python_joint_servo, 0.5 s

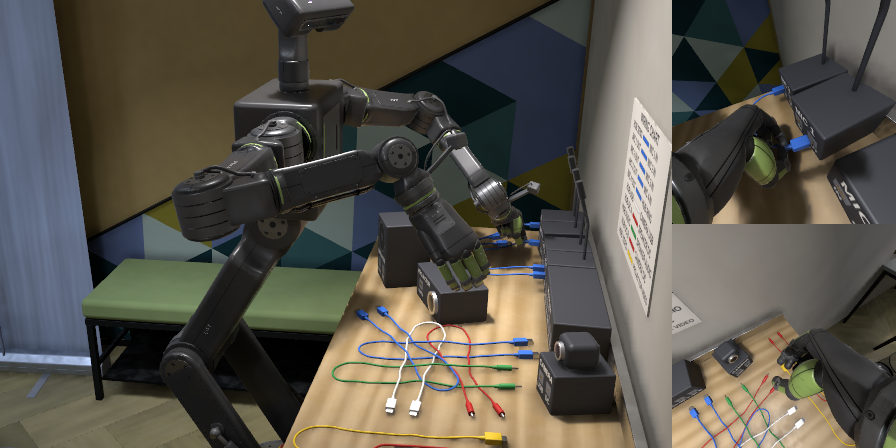R joints 93 96 -82 126 -108 71 -82, 416 -393 290, 29 46 -84, 60 -77 -22, 19, tips 15 30 125, 21 64 125, 4 64 125, -12 65 122, -27 67 109. L joints 77 50 -113 91 -144 77 -19, 531 396 28, 42 1 -91, -1 -100 -2, 0, tips 14 -37 104, 20 -46 105, 7 -45 63, -10 -43 56, -22 -42 51. Torso joints 459. Base. Camera 440 -1563 794, -20 92 -35, 98 21 0
right.servo_j([1.631, 1.671, -1.430, 2.196, -1.878, 1.248, -1.427])
right.gripper.move(0.019)
right.move_thumb(0.015, 0.030, 0.125)
right.move_index(0.021, 0.064, 0.125)
right.move_middle(0.004, 0.064, 0.125)
right.move_ring(-0.012, 0.065, 0.122)
right.move_little(-0.027, 0.067, 0.109)
left.servo_j([1.337, 0.875, -1.975, 1.584, -2.519, 1.343, -0.328])
left.gripper.move(0.000)
left.move_thumb(0.014, -0.037, 0.104)
left.move_index(0.020, -0.046, 0.105)
left.move_middle(0.007, -0.045, 0.063)
left.move_ring(-0.010, -0.043, 0.056)
left.move_little(-0.022, -0.042, 0.051)
torso.move(0.459)
base.move(0.000, 0.000, 0.000)

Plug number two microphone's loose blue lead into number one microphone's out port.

right.servo_j([1.630, 1.668, -1.430, 2.194, -1.879, 1.248, -1.426])
right.gripper.move(0.020)
right.move_little(-0.028, 0.067, 0.109)
left.servo_j([1.340, 0.883, -1.969, 1.529, -2.508, 1.301, -0.367])
left.move_thumb(0.020, -0.056, 0.093)
left.move_index(0.024, -0.029, 0.090)
left.move_ring(-0.011, -0.043, 0.056)
left.move_little(-0.021, -0.041, 0.052)
